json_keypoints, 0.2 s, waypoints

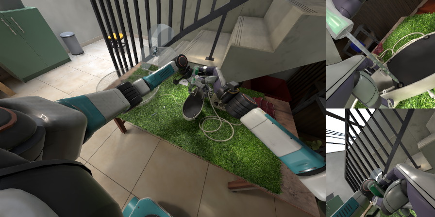R 614 154 273, -6 99 -14, 96 10 28, 17, tips 15 30 121, 21 63 123, 5 62 123, -12 60 119, -27 59 108. L 697 131 93, 20 -15 -97, -14 97 -18, 71, tips 15 -6 122, 21 -95 121, 4 -89 123, -12 -87 120, -28 -88 105. Camera 175 42 544, 53 35 -77, 55 -84 0
{"right": {"points": [621.6, 35.6, 289.7, 596.4, 152.4, 267.9, 632.1, 156.0, 278.2], "thumb": [15.5, 30.2, 121.2], "index": [21.0, 62.8, 122.8], "middle": [4.9, 62.2, 122.8], "ring": [-12.3, 60.1, 119.1], "little": [-27.4, 58.6, 107.6]}, "left": {"points": [673.3, 148.7, 209.4, 691.0, 174.9, 85.0, 703.5, 86.1, 101.5], "thumb": [15.2, -5.8, 122.5], "index": [21.0, -95.5, 121.2], "middle": [4.2, -88.5, 123.1], "ring": [-12.2, -87.4, 119.6], "little": [-27.6, -88.0, 104.6]}}

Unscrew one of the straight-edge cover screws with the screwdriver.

{"right": {"points": [623.5, 36.6, 288.1, 605.1, 154.1, 268.2, 627.3, 156.3, 274.6], "thumb": [17.9, 57.9, 108.5], "index": [20.6, 45.4, 117.8], "middle": [4.6, 53.8, 119.5], "ring": [-12.6, 57.8, 118.4], "little": [-27.3, 59.5, 107.6]}, "left": {"points": [672.8, 149.4, 208.7, 692.2, 167.3, 85.6, 702.6, 93.1, 100.1], "thumb": [15.4, -20.8, 121.5], "index": [21.4, -90.8, 122.2], "middle": [3.9, -82.1, 122.0], "ring": [-12.3, -87.4, 119.6], "little": [-27.6, -88.1, 104.9]}}
